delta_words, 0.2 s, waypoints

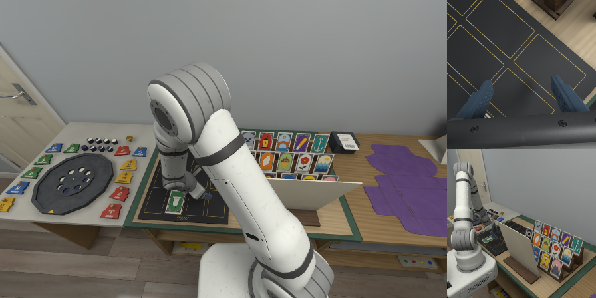R -89 701 396, 31 90 30, 68 1 -73, 79. Base. Head 0 48. Camera 803, 0 74 67, 100 0 0

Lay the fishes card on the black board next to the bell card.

R right 53 up 13 away 18 tipnear 3 cw 20 tipleft 3 B500500500 E501500
